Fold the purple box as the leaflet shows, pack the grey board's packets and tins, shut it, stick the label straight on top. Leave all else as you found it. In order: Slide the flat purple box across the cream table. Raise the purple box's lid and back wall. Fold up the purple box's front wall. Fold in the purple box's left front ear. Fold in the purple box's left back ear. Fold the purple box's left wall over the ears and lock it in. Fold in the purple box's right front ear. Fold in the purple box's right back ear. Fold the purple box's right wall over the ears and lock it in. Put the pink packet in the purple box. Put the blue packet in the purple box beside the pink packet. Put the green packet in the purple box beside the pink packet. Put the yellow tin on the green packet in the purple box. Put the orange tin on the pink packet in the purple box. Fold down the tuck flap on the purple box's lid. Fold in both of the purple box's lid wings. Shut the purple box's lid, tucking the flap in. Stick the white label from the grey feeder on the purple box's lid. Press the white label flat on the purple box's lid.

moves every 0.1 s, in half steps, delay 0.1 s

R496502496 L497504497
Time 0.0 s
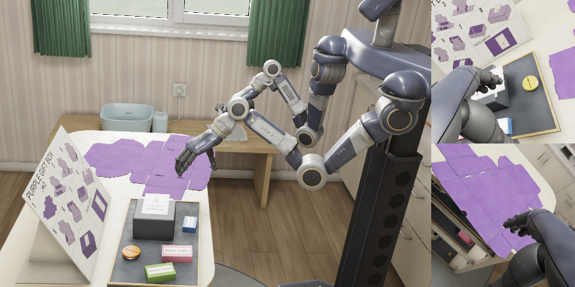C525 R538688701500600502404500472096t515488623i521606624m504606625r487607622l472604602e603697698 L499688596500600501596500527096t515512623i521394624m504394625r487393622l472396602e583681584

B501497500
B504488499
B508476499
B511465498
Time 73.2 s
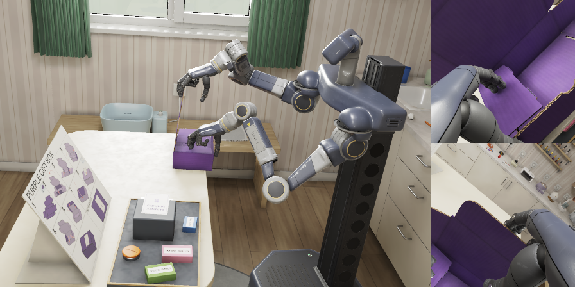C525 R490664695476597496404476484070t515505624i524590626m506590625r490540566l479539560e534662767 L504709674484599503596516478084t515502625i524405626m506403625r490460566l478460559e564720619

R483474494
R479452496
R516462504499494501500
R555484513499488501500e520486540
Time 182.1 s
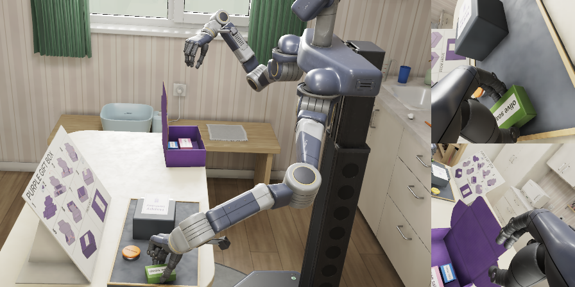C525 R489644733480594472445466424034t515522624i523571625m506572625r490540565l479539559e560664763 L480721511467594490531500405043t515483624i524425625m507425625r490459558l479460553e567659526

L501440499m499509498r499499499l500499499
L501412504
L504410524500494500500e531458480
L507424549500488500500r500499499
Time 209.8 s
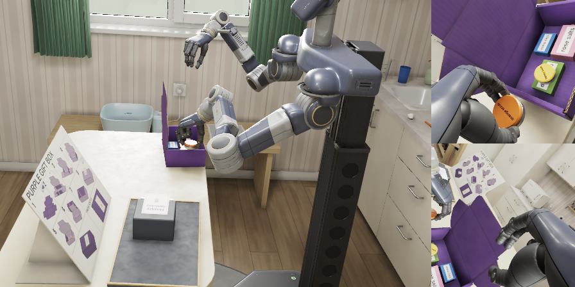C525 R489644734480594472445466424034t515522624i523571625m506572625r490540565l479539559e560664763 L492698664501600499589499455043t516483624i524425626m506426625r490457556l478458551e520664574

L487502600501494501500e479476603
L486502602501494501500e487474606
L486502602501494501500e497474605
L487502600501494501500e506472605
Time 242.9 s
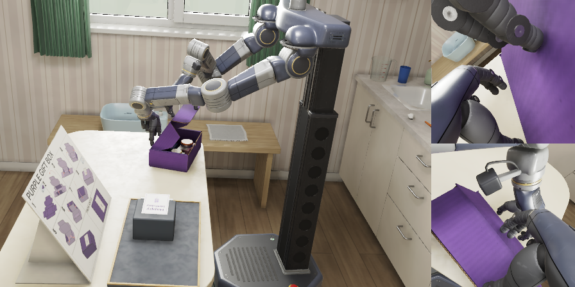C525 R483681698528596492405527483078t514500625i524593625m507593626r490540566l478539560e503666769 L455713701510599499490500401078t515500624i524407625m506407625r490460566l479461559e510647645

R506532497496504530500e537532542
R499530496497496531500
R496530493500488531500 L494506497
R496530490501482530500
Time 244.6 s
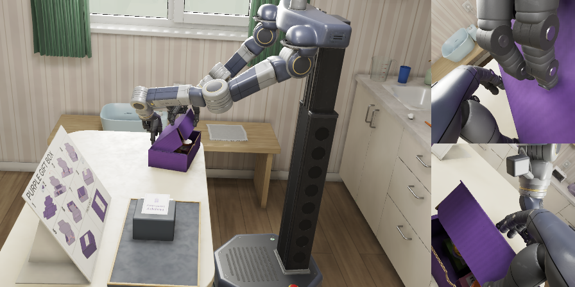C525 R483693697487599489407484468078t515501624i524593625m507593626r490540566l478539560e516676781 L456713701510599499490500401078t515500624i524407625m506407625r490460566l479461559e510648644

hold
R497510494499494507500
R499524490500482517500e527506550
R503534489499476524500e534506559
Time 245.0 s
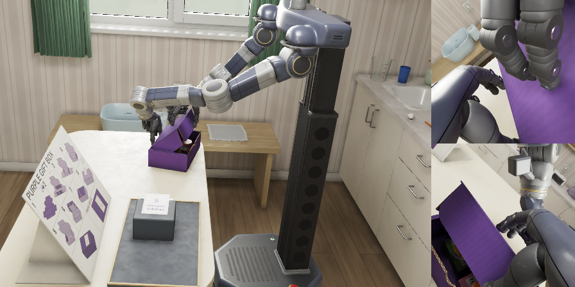C525 R483693697485598489408482466078t515500625i524593625m507593626r490540566l478539560e517677782 L455713701510599499490500401078t515500624i524407625m506407625r490460566l479461559e510648644

R506538489496476527500
R511540489499480518500
R517538486504486504500
R517528486507498490500 L494506497
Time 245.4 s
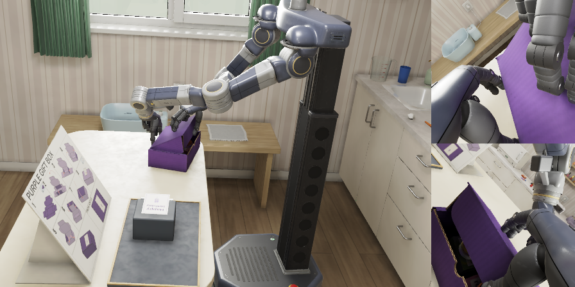C525 R485701695471594484419467451079t516500625i522595625m507593626r490540566l478539560e522678790 L456713701510599499490500401078t515500624i524407625m506407625r490460566l479461559e510648644

R514512489511510477500t498504500i502497501
R510502493513516470500
R507504496513516467500i502495501
R506504497510512476500t500499500i501494501m500497500
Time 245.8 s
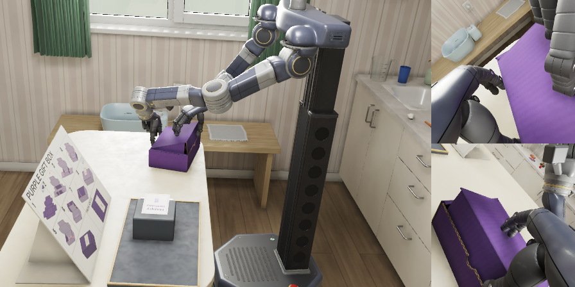C525 R488702694483598491412481455078t515503625i523597625m506595625r490540566l478539560e521679784 L455713701510599499490500401078t515500624i524407625m506407625r490460566l479461559e510648644

R503504497506506489500t501497500i501494501
R501506499503502494500i500494501
Rm500497500
Ri499494501
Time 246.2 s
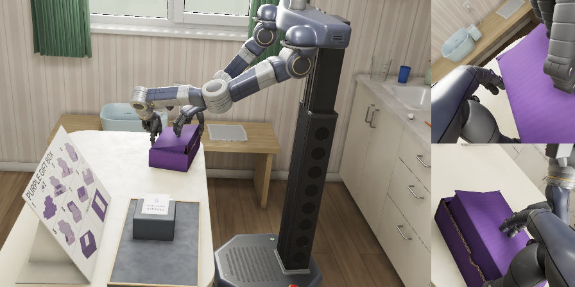C525 R489702695494600496408493460078t515501625i525595625m507594625r490540566l478539560e519679779 L455713701510599499490500401078t515500624i524407625m506407625r490460566l479461559e511648644

R499508496503502492500
R500512497507506479500
R499518496511506472500i499495500
R496526496513502470500
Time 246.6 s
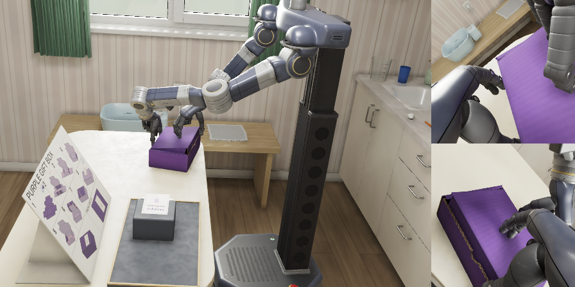C525 R490703695503600499407503463077t515501625i525592626m507593625r490540566l478539560e517678777 L456713701510599499490500401078t515500624i524407625m506407625r490460566l479461559e511648644

R496524496508500477500i499497500m499499500
Ri499502500
R500510497i500504500
hold
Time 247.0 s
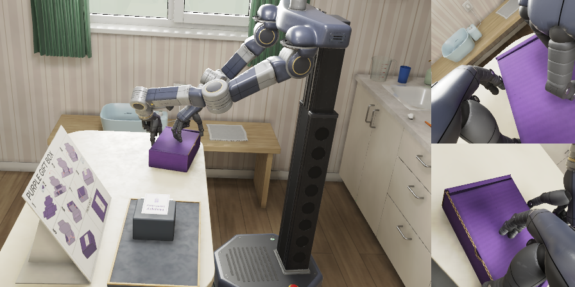C525 R490705695515599503408515464076t515501625i523590626m506593624r490540566l478539560e514677774 L455713701510599499490500401078t515500624i524407625m506407625r490460566l479461559e511648644

R500510497503500497500m500499501
hold
hold
R499498499i500501500e501500518 L479474499500498500500
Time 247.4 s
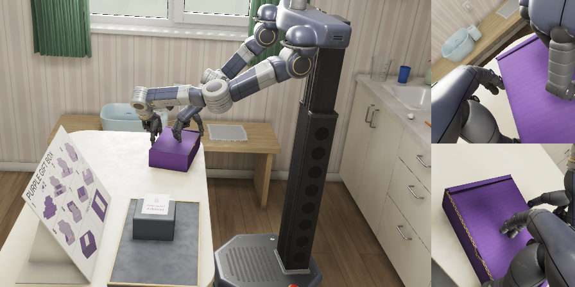C525 R490705695515599504408515464077t515501625i524592626m506593624r490540566l478539560e514676774 L456713701510599499490500401078t515500624i524407625m506407625r490460566l479461559e511648644

R499478499m500499502 L466442497500496500500
R497444497m500500501 L472424497
R497414494m500501500 L489424492500498500500
R497402494m500501499e460462489 L499442459504486504500e518480431
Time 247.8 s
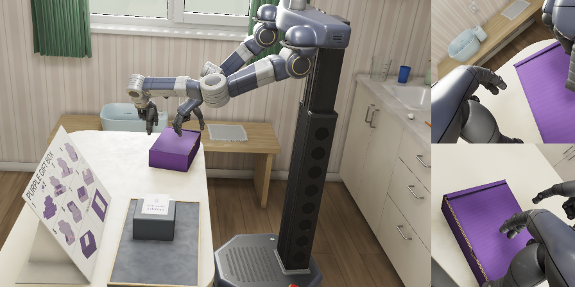C525 R490696695516599504408516464077t515501625i524593626m506593626r490540566l478539560e511674772 L451699701510600499492500400078t515500624i524407625m506407625r490460566l479461559e508643644

R499408496e460460489 L503464424508472506500e544498400
R497446494 L506474409511464506500e558508397
R497486494 L504476411510464507500
L504476414508466508500
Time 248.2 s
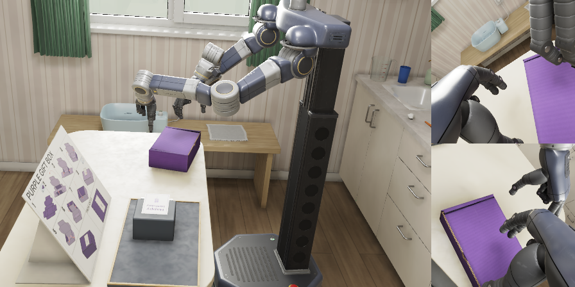C525 R490680694516599504408516464078t515501625i524593626m506593625r490540566l478539560e502666767 L452690685504600506513506401078t515500624i524407625m506407625r490460566l479461559e517642625

R497504500 L504476414508466506500
L509476415510466507500e569504436
L511478418508464508500e576504441
L521482422510464507500e582510449
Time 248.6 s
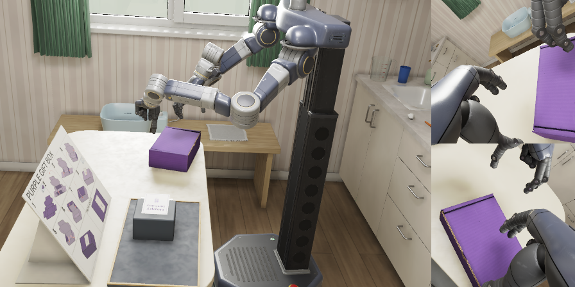C525 R490680695516599504408516464078t515501625i524593626m506593625r490540566l478539560e503666767 L454683667495599513538514409078t515500624i524407625m506407625r490460566l479461559e532646610

L530484428511466508500
L535488434510468510500
L542490441510468510500
L548494443510466510500e607522483
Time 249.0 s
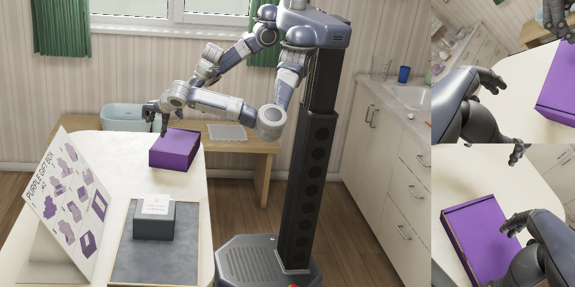C525 R490680695516599504408516464078t515501625i524593626m506593625r490540566l478539560e502666767 L462679652484597518559524423078t515500624i524407625m506407625r490460566l479461559e552651601

L552496445510466510500
L554496446510466510500
L552494448510468510500
L552496448511468508500
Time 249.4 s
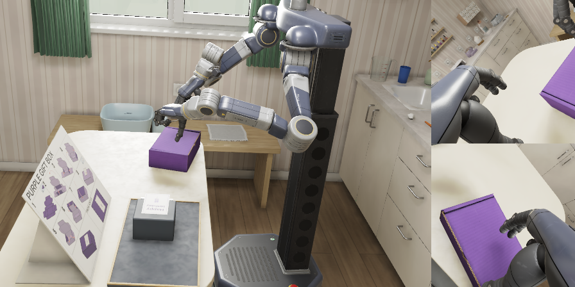C525 R490680695516599504408516464078t515501625i524593626m506593625r490540566l478539560e503666767 L474677641470594519575535444078t515500624i524407625m506407625r490460566l479461559e576659601

L550496451511470508500e596524537
L528498469506482506500
hold
hold
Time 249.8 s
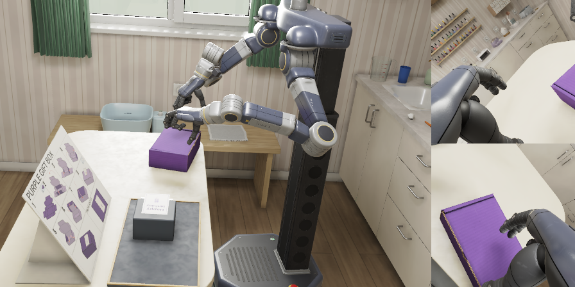C525 R490680695516599504408516464078t515501625i524593626m506593625r490540566l478539560e503666767 L482675633461590519581543460078t515500624i524407625m506407625r490460566l479461559e593665608

hold
B500501501
L500504494 B502506509
B506516523
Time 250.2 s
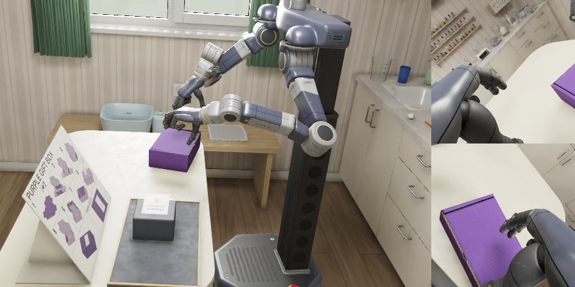C525 R490680695516599504408517464078t515501625i524593626m506593625r490540566l478539560e502666767 L482675633462591519581542460078t515500624i524407625m506407625r490460566l479461559e593664607

B509527539
B512537552
B514544562
B515547566
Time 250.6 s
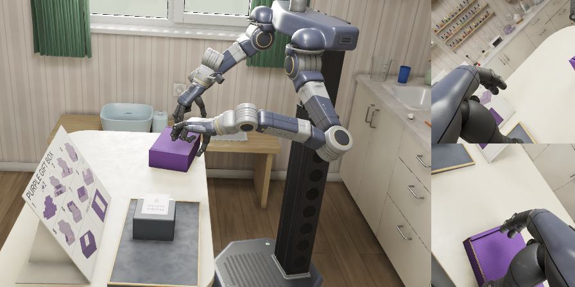C525 R492680673515599506413516454078t515501625i524593626m506593625r490540566l478539560e496666745 L490675611460591514585542469078t515500624i524407625m506407625r490460566l479461559e604665597

B515547567
B515544563
B512537553
B508528540
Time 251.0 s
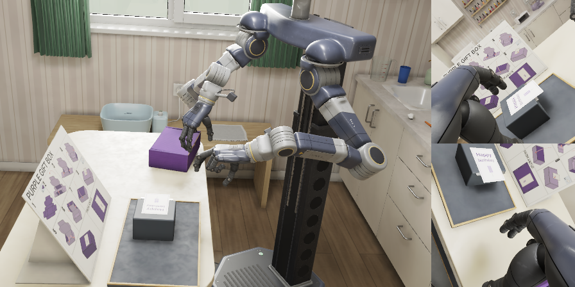C525 R500681630514598510424517438078t515501625i524593626m506593625r490540566l478539560e490667708 L511677568458591507590542488078t515500624i524407625m506407625r490460566l479461559e627665583

B504517525
hold
hold
hold
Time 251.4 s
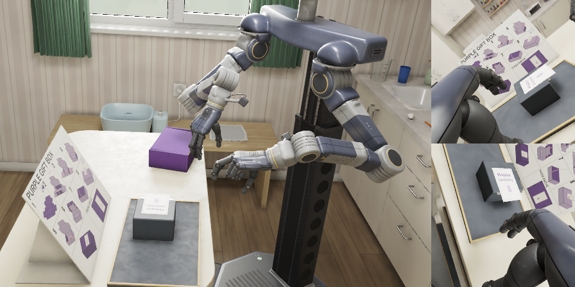C525 R507680616513599511429517431078t515501625i524593626m506593625r490540566l478539560e491667691 L524676556457590503590543495078t515500624i524407625m506407625r490460566l479461559e637665578

hold
L503502497500498500500
L504504496
hold
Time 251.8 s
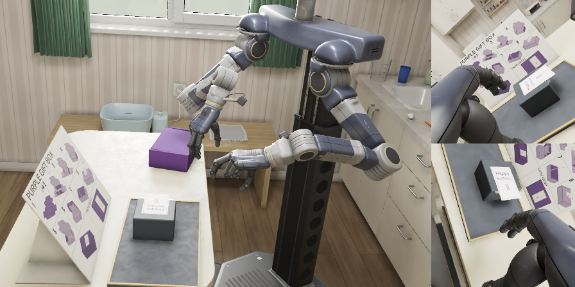C525 R506680617513599510429517431078t515501625i524593626m506593625r490540566l478539560e490667691 L522676557458591502591542495078t515500624i524407625m506407625r490460566l479461559e636665578

hold
hold
R486504497489490506500
R472506486476482510500
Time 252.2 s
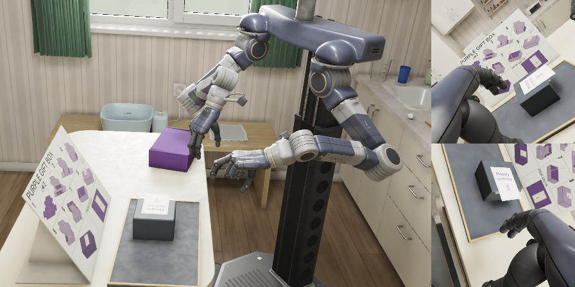C525 R506680617512599509430516430078t515501625i524593626m506593625r490540566l478539560e490667691 L523676557458591502591542495078t515500624i524407625m506407625r490460566l479461559e637665578

R465506484472480511500
R466508486472480511500
R466508486472478511500
R465508487472478514500
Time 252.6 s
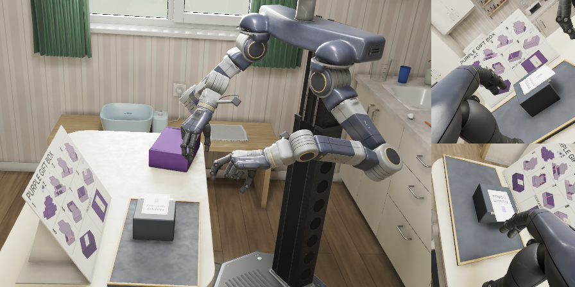C525 R499682612505600493440497420078t515501625i524593626m506593625r490540566l478539560e492672703 L523676557458591503591542495078t515500624i524407625m506407625r490460566l479461559e637665578

R465508487472480514500e517516554
R466508486472480511500
R465510484472480511500
R465510484472478511500
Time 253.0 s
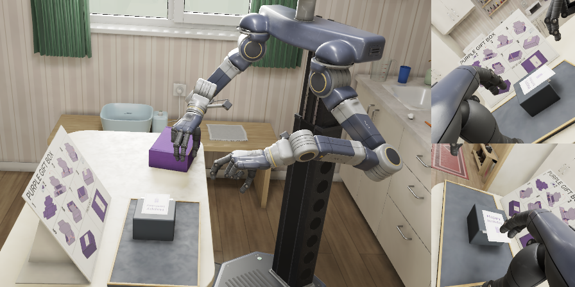C525 R490683607498595470457472414078t515501625i524593626m506593625r490540566l478539560e497676715 L523676557458591503591542495078t515500624i524407625m506407625r490460566l479461559e637665578

R465510484472478511500
R465510484472480511500
R466508483472478511500
R467508484472478511500e445446530
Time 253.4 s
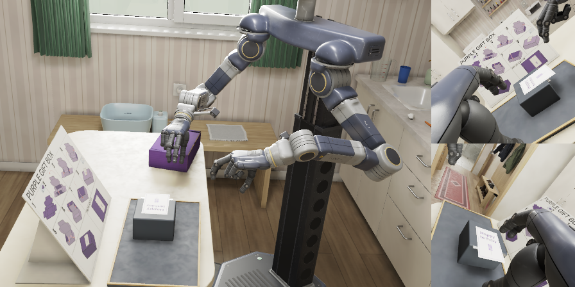C525 R482685602496587451475451416078t515501625i524593626m506593625r490540566l478539560e499677724 L523676557458591502591542495078t515500624i524407625m506407625r490460566l479461559e636665578

R473506490477484508500e435432523
R483504492484488504500e428418513
R489504492487490504500e414388499
R492508492489492503500e404346472
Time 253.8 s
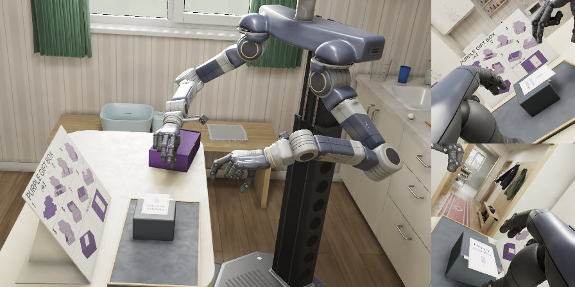C525 R477686599498579439487439422078t515501625i524593626m506593625r490540566l478539560e486663729 L522676557458591502591542495078t515500624i524407625m506407625r490460566l479461559e636665578

R480508494487494504500e418332443
R467506490480488508500
R467506487476484510500
R487504493486486506500
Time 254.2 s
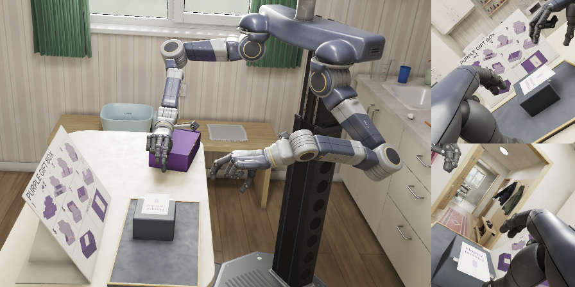C525 R471687597498572430495430428078t515501625i524593626m506593625r490540566l478539560e470633719 L523676557458591502591542495078t515500624i524407625m506407625r490460566l479461559e637665578

hold
hold
hold
hold
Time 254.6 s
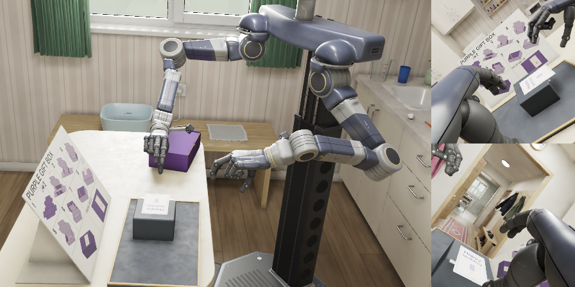C525 R470687596501567426501426433078t515501625i524593626m506593625r490540566l478539560e469631714 L523676557458591502591542495078t515500624i524407625m506407625r490460566l479461559e637665578

hold
R503500503
R504500507
hold
hold
